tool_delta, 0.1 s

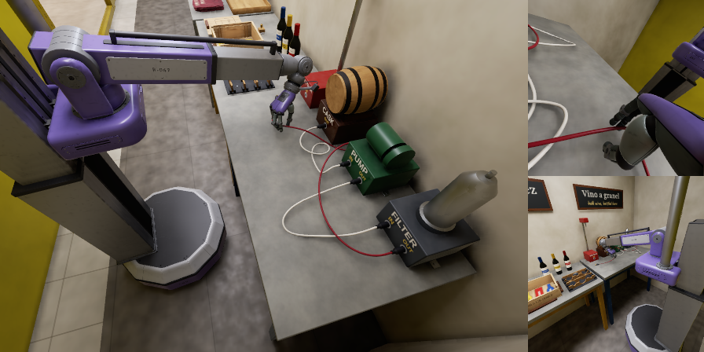R 89 656 741, 11 99 -13, -77 0 -64, 29, tips 15 26 122, 23 70 123, 6 69 123, -8 32 79, -18 32 70. Base. Camera 1522, 1 80 59, 100 -1 0

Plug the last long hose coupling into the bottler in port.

R490494461502498482501t500500500i500500500m500500500r500500499l500500501 B500500500
